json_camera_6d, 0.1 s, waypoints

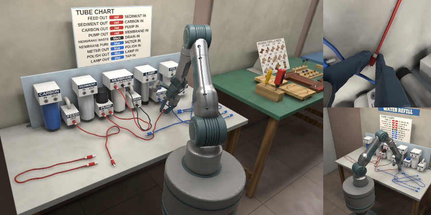R 5 15 1572, -38 65 65, -88 -47 -4, 17. Base. Camera 796, 6 -87 -49
{"arm": {"position": [0.005, 0.015, 1.572], "rotation": [-0.279, 0.594, -0.755, -0.883, -0.468, -0.042], "gripper": 0.017}, "base": [0.000, 0.000, 0.000]}

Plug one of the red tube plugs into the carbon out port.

{"arm": {"position": [0.004, 0.014, 1.572], "rotation": [-0.279, 0.594, -0.755, -0.882, -0.469, -0.044], "gripper": 0.017}, "base": [0.000, -0.001, 0.000]}
